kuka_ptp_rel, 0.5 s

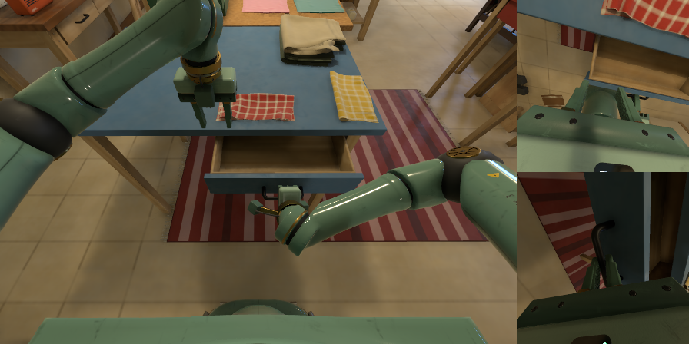R joints 78 24 -115 121 45 -109 58, 448 -73 697, 67 1 -75, 75 1 67, 12. L joints 88 21 -65 90 128 -140 117, 554 99 892, 0 0 -100, 0 -100 0, 50. Torso joints 211. Base. Head 0 57. Camera 199 0 1229, 54 0 -84, 0 -100 0

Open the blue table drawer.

R: PTP_REL {A1 0.27, A2 -0.02, A3 -0.08, A4 -0.76, A5 -0.19, A6 1.37, A7 -0.73}
R: GRIP(7.8)
L: PTP_REL {A1 -0.38, A2 -0.59, A3 0.36, A4 -1.49, A5 -0.58, A6 -0.14, A7 -1.00}
SET_base({forward -64.5, left 0.0, turn_left 0.00})
